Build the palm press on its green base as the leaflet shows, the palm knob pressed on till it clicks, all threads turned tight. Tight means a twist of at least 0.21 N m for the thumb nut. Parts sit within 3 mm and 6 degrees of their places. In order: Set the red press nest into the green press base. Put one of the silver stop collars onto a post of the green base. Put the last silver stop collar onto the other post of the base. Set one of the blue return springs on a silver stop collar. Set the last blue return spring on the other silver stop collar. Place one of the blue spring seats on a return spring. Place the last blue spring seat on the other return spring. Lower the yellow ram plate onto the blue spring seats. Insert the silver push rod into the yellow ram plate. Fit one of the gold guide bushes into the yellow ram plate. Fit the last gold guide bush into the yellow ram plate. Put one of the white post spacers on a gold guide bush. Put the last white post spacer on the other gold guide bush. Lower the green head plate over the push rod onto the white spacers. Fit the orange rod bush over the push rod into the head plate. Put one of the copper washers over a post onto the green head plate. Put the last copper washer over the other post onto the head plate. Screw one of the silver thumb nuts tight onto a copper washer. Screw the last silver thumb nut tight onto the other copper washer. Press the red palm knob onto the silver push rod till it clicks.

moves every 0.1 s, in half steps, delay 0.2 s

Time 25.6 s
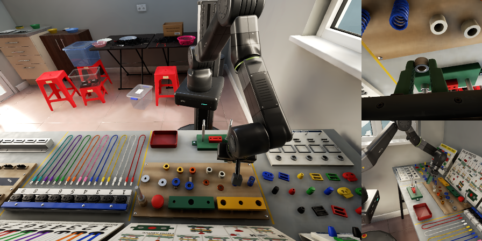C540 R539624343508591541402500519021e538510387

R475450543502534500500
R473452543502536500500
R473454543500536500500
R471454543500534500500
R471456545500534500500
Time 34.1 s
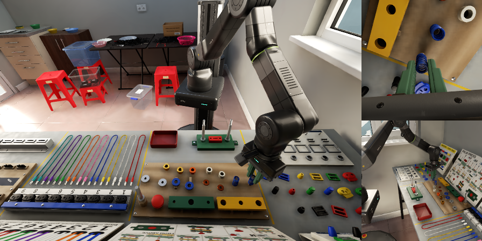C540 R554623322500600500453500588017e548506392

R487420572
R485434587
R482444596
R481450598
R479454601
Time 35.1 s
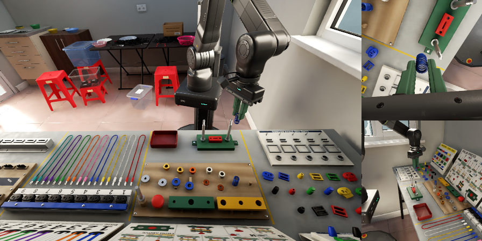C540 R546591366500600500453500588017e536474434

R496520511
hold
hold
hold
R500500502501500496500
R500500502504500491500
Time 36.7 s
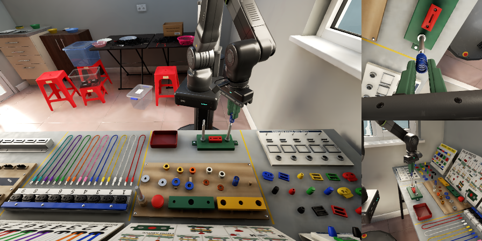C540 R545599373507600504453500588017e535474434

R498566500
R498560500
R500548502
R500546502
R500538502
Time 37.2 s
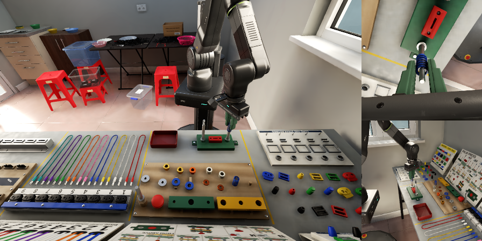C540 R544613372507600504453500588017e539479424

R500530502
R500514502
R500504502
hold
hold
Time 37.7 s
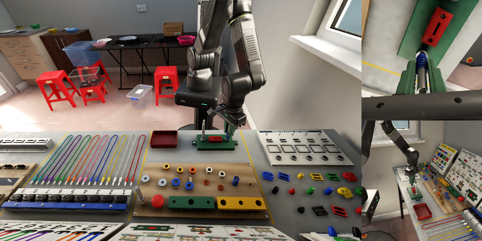C540 R545622372507600504453500588017e541483417

R500498502500500500510
R500498502500500500508
hold
hold
hold
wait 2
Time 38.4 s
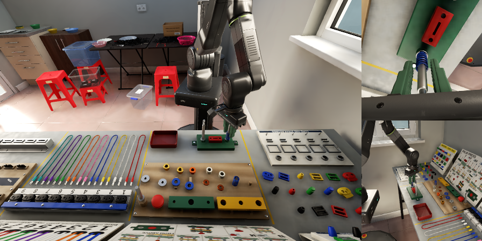C540 R545623373507600504453500588025e542483417

hold
R498460502
R498420500
R498398500498500502500
R499394494
R497396478498500502500
R494408456498500502503
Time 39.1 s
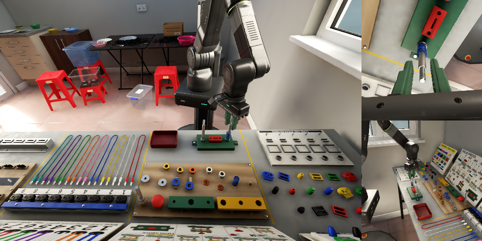C540 R545609372506600503453500588025e538477428

R494444428
R491482404500500502500
R491516395499500504500
R491534397
R492546401
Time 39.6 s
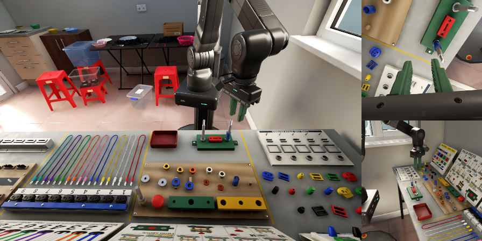C540 R543590357504600502453500588028e535475430

R491554406498500502500
R491566414497500503500
R494576426
R495582450497500503500
R496580472
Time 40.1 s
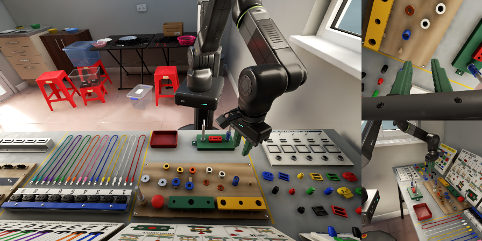C540 R541603331502600502453499588028e538490406

R498562490
R498540498
R498518502
hold
hold
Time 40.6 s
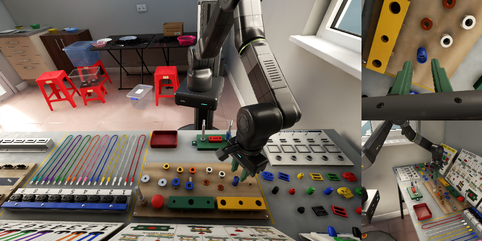C540 R541621323500600500453500588028e540502394

hold
R500512500
R498524500
R498528500
R498522502
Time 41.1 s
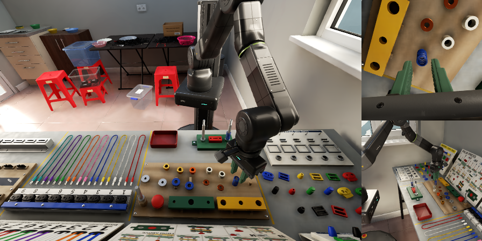C540 R541624323500600500453500588028e541503393

R498512502
R500502502
hold
R498498502500500500472
hold
R498498502
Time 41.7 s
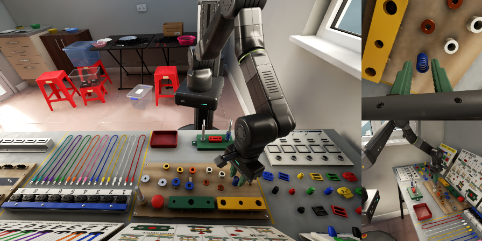C540 R541628322500600500453500588028e541506391

hold
hold
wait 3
R498466502
R497434505
R492416518
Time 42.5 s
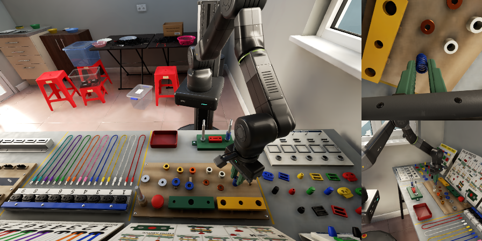C540 R540628323500600500453500588017e541506391

R484416536
R474424559
R468438575
R463448582
R461454584
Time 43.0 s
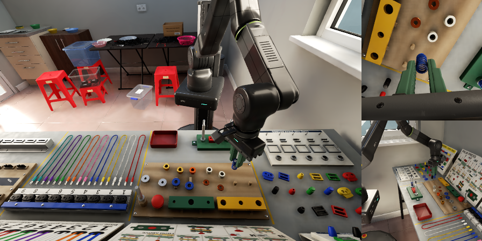C540 R537608330500600500453500588017e537492403

R462456586
R462458588
R460462589
R460466589
R462474586
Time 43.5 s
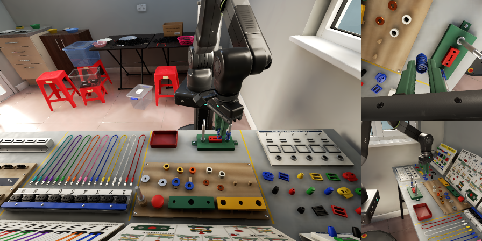C540 R527596352500600500453500588017e531478424

R464484578
R475504553
R489520525
R498518509
hold
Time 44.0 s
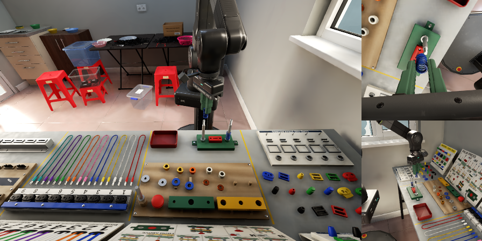C540 R518591373501600500453500588017e526470441

hold
hold
R498516500
R498532500
R498544500
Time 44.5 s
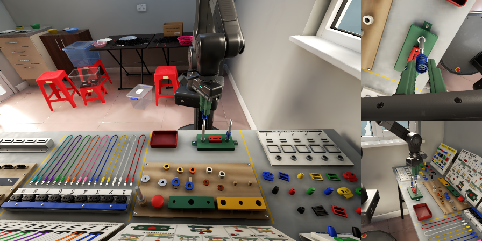C540 R518593374500600500453500588017e526471440

R498546502
R498548502
R500548502
R500550502
R500550502
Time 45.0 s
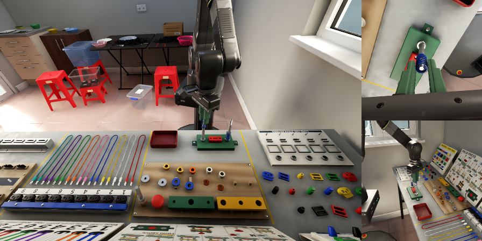C540 R517606374500600500453500588017e527474431

R498548500
R498546502
R500540502
R500528502
R498514502
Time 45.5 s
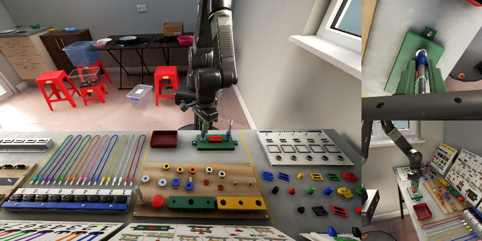C540 R517619374500600501453500588017e528480419

hold
hold
hold
R500500502498500500510
R500500502498500500508
R500500502500500500500
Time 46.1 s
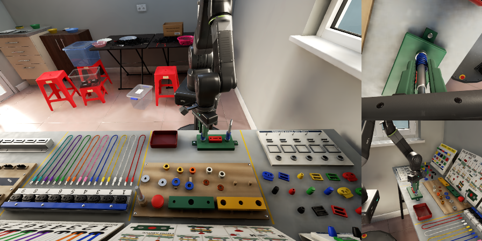C540 R517622374500600500453500588017e529482416

hold
hold
hold
hold
hold
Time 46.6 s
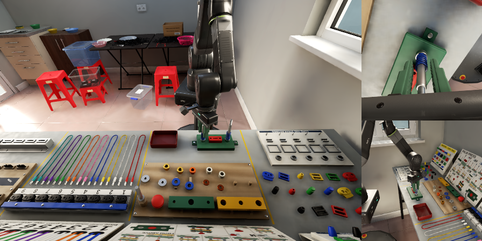C540 R517622374500600500453500588025e529482416

R500468500500490500500
R500436500500478500500
R498418500500470500500
R498416500500466500500
R497416495500464500500
R495420485500464500500
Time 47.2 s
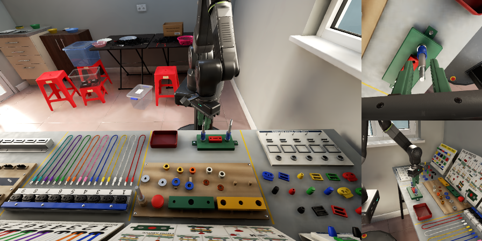C540 R517609373500600500439500579025e527477425

R486440464500464500500
R479464443500464500500
R477496431502464500500
R476522428500464500515
R476538430500464500500
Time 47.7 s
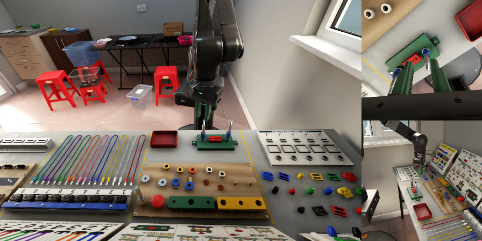C540 R514593364500600500416500554025e525473434

R479544433500464500500
R479546435498464500500
R478548437498462500500
R478548439498462500500
R479550441498464500500
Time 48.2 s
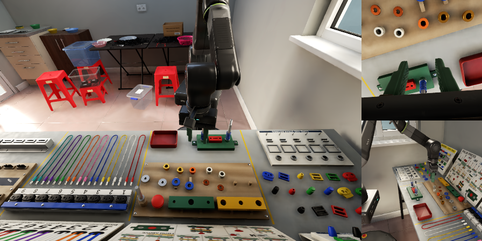C540 R508605345500600500402500522040e523483414

R481552441498464500500
R481554441500464500500
R479552443500466500500
R480550449498468500500
R488544464498472500500
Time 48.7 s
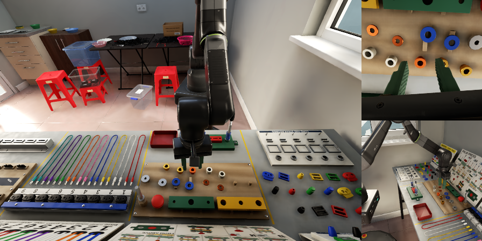C540 R503619328500600501401501487040e520497396

R494534481498480500500
R496518493
hold
R500498502500500500500
hold
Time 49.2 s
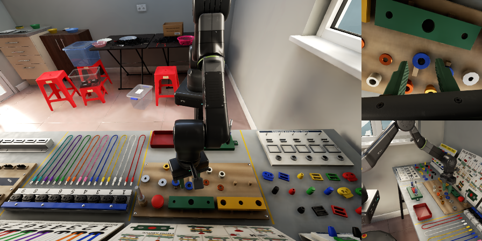C540 R500628321500600500405500469040e519507387

hold
R500510502
R501522504
R500526502
R500520502
R500510502
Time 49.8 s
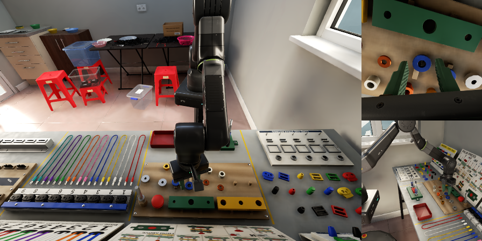C540 R500632321500600501405500469040e519509386

R500502502
hold
R498498502498500500460
hold
hold
hold
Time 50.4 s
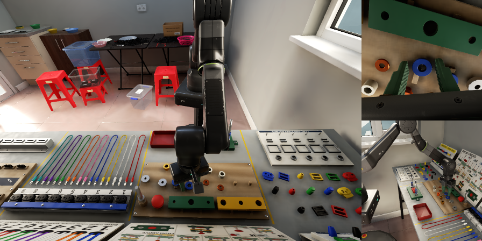C540 R500634321500600500405500469040e519510385

hold
hold
hold
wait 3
R514474517
R531448536
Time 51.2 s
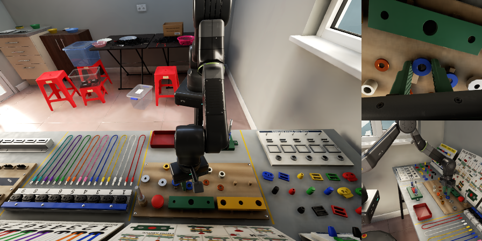C540 R500634321500600500405500469029e519510385

R545434554
R551436564
R556438569
R559440571
R559442571
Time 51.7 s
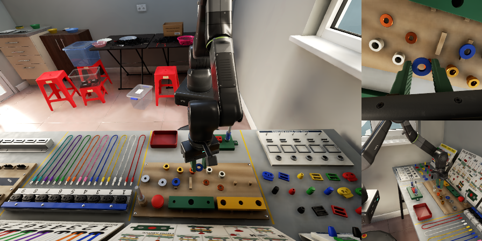C540 R511620333500600499405499469029e524497396

R559442571
R561446572
R562448574
R562452576
R562458576
